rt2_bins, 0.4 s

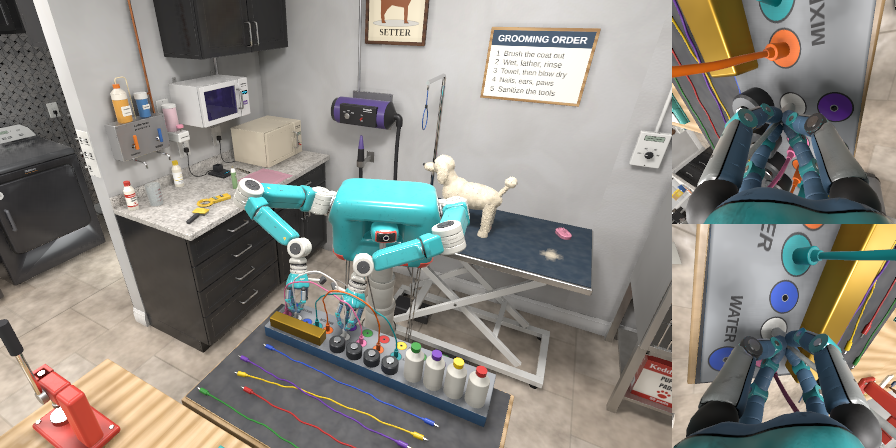R 470 -263 994, 44 2 -90, 67 -67 31, 2, tips 0 -5 122, 11 0 124, 0 11 123, -7 0 124. L 525 -78 996, 38 -19 -90, -89 -32 -31, 4, tips 0 6 124, 11 0 123, 0 -11 124, -7 0 125. Base. Camera 1495 82 1923, -86 -17 -48, -19 98 -1

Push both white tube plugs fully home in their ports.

0 128 128 128 128 128 128 255 128 133 123 121 128 121 128 120 120 135 128 120 128 128 127 128 128 128 255 128 125 127 125 128 127 128 131 127 131 128 127 128 128 128
